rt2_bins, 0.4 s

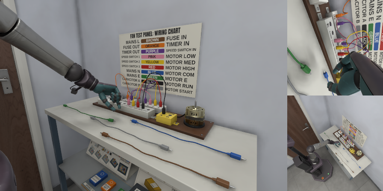R 538 -52 78, 9 -62 -78, 99 12 2, 12, tips 16 28 125, 15 66 125, 6 44 74, -10 40 66, -21 39 60. Base. Camera 107 -543 302, 77 59 -25, 60 -80 0

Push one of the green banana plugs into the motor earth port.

0 122 148 94 102 128 133 225 128 128 128 128 128 128 128 128 128 128 128 128 128 128 128 128 128 128
